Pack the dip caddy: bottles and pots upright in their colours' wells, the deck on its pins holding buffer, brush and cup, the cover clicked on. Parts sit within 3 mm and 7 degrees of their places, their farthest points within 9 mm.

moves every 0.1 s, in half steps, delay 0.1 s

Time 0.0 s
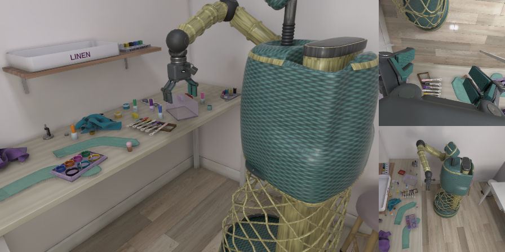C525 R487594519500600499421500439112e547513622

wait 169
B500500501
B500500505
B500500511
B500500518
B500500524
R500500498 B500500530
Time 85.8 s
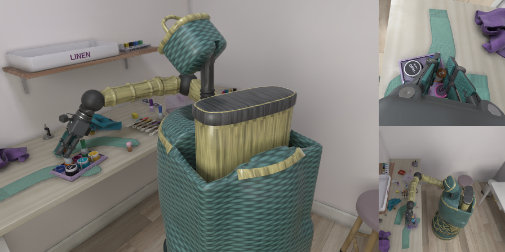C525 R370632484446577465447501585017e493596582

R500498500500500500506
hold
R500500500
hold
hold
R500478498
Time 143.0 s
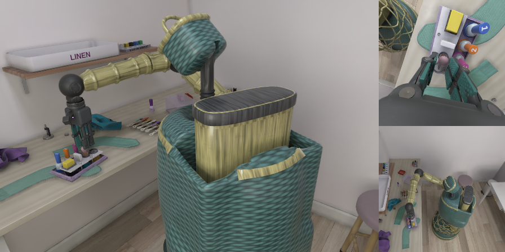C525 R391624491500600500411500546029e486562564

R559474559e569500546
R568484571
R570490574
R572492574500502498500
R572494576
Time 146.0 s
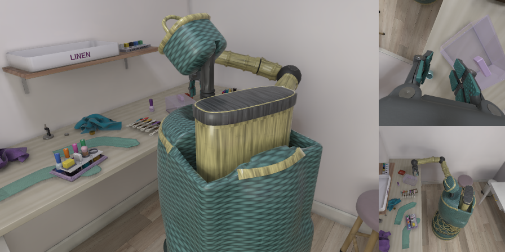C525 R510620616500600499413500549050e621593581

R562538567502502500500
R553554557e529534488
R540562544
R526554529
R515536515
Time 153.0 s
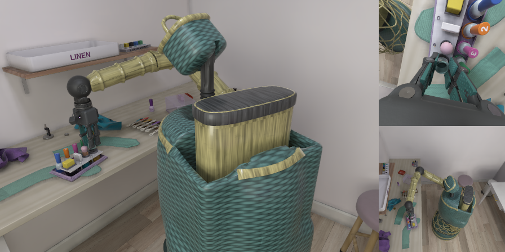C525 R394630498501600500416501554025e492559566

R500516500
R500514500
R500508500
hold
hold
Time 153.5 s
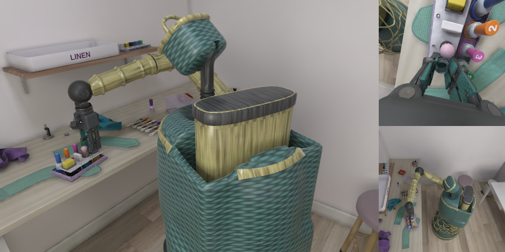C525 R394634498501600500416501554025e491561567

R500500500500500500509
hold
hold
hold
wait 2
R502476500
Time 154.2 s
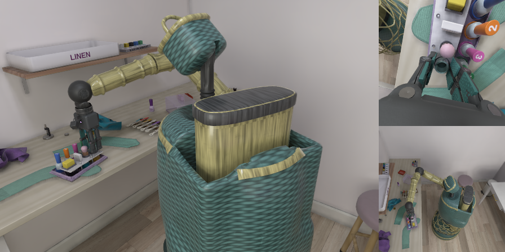C525 R394634498501600500416501554034e491561567

R504452504
R511438515500496500500
R522438529500492500507
R537452552500488500500
R554468571500484500500
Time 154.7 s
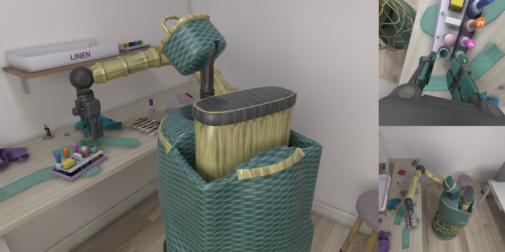C525 R399620504500600500413500549041e500556570

R561478585500480500500
R563482587500478498500
R563484587500478498500
R563486587500480498500
R563486589500480500500e584526538
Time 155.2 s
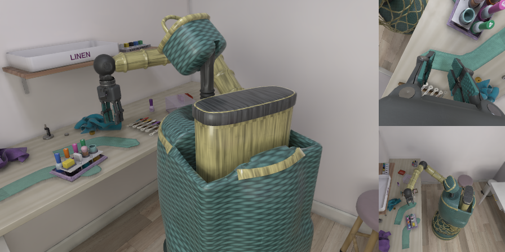C525 R414615526500600499406500533041e519560580

R563488589502478500500e584530536
R565488587502478498500
R563488587500480498500
R563492587500480498500
R563494589502480498500
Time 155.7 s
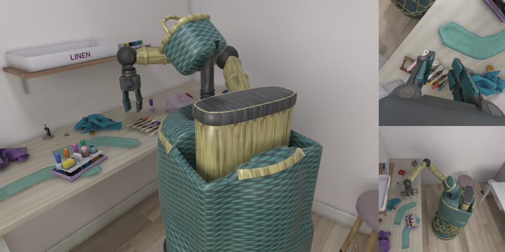C525 R432612550500600499401500514041e543567589

R565492589502480500500
R563492587500478500500e575530512
R563496589500478498500e569534510
R563498589502480498500e572508498
R563496587502480500500e576492490
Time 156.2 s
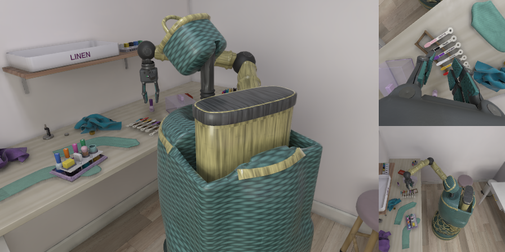C525 R450611575500600499400500493041e564575593

R563496585502478500500
R563502587502478498500
R563502589500480498500
R563500587500480500500e557498487
R561504587502480500500e555496485
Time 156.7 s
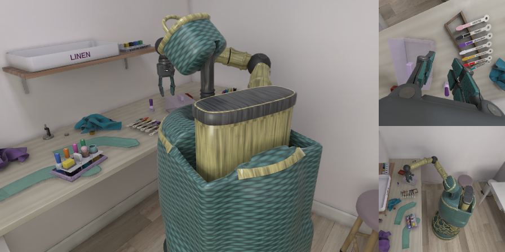C525 R468610599500600499404500473041e583578592

R560508581502480500500e546512492
R554516575502482500500
R539520556502486500500
R522518531502492498500
R507512512
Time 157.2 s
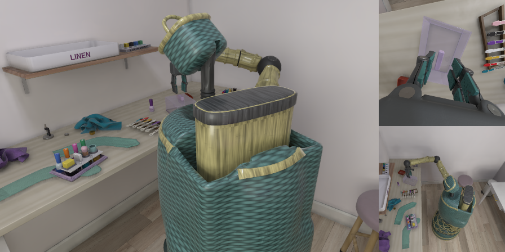C525 R482614619500600500409500458041e595581589

R500504502
R500500500
hold
R498502498
R498514498
R500526500
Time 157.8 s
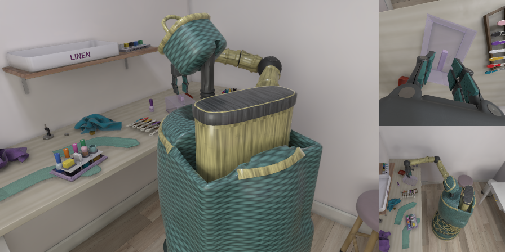C525 R482615620501600500409501458041e596582589

R500536502
R500536500
R500528498
R500518498500498500466
R500510500
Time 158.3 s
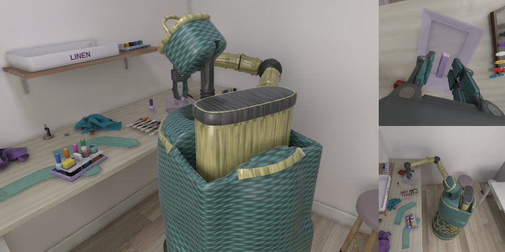C525 R482624620501600500409501458041e597585590

hold
R500502500
hold
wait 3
R493488490500502500500
R483472479500504500500
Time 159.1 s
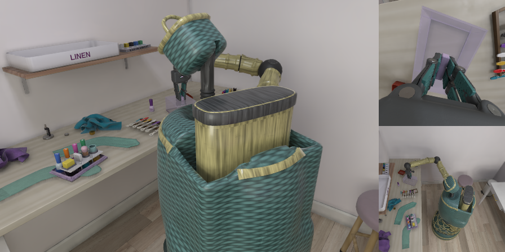C525 R482625620501600500410501457016e597586590

R468458458500508500500
R455452438500512500500
R446454425500514500500e458470502
R440462419500516500500e454470502
R438470417500516500500e450466501
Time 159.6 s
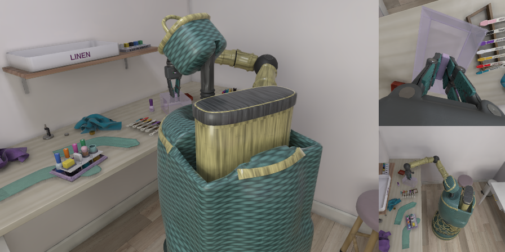C525 R473616607501600500406501465016e590579590

R437472415500516500500e444464499
R437474415500516500500e442468499
R435476415498516502500e440466497
R435480413498516502500e438464493
R437482415500518500500e433462489
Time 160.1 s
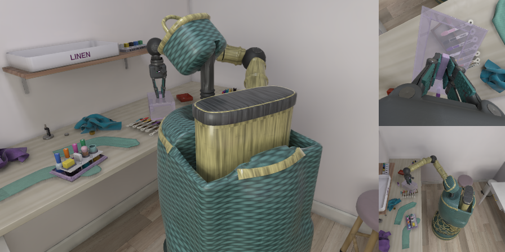C525 R454608582500600500402500482016e571567589

R437482415500518500500e431462488
R435480415500516500500
R435482415500516500500
R435484415500516502500
R437486413498516502500
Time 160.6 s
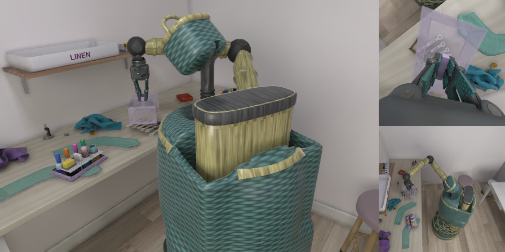C525 R438604560501600501400501497016e554558586

R437486415498516502500
R437486415500516500500
R435488413500518500500
R435488413500518500500
R437490415500516502500
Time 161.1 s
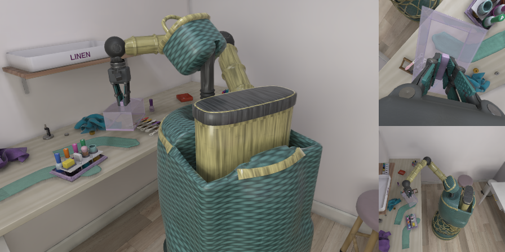C525 R419600534501600500401501515016e529546575

R437492415500516502500
R437492415500516502500
R435494413500516502500
R435494413500516500500
R435496415500518500500
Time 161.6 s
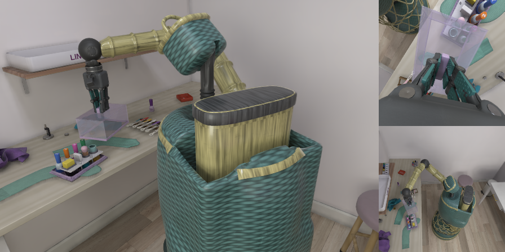C525 R403599513501600500404501529016e512540564

R437498415498518502500
R440502419498516502500
R446508427500514502500
R461516446500510502500
R476518467500506502500
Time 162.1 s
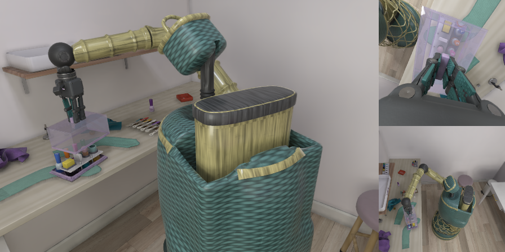C525 R386599490501600500410501544016e492536547

R489510489
hold
hold
hold
hold
